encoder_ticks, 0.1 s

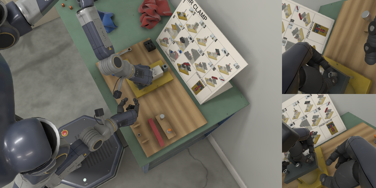R joints -18 -39 0 121 -12 -15 85, 373 -89 139, 50 73 -47, 83 -57 0, 10, tips 15 29 124, 15 64 125, 6 43 74, -10 40 66, -21 39 59. L joints 5 92 -123 96 41 -55 81, 465 -37 117, 12 18 -98, -83 56 0, 0, tips 16 -36 124, 16 -58 125, 7 -46 63, -10 -42 56, -22 -42 51. Torso joints 694. Base. Camera 267 -411 1049, 16 33 -93, 88 -48 -2
1841,1603,2048,3430,1916,1880,3010,10,15,29,124,15,64,125,6,43,74,-10,40,66,-21,39,59,2104,3097,647,3143,2517,1425,2966,0,16,-36,124,16,-58,125,7,-46,63,-10,-42,56,-22,-42,51,694,0,0,2048

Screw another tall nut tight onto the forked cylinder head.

1842,1603,2048,3424,1915,1885,3010,10,15,30,124,15,64,125,6,43,74,-10,40,65,-21,39,59,2123,3105,630,3149,2500,1493,2924,0,18,-68,108,23,-24,106,7,-45,63,-11,-42,56,-21,-41,52,697,0,0,2048
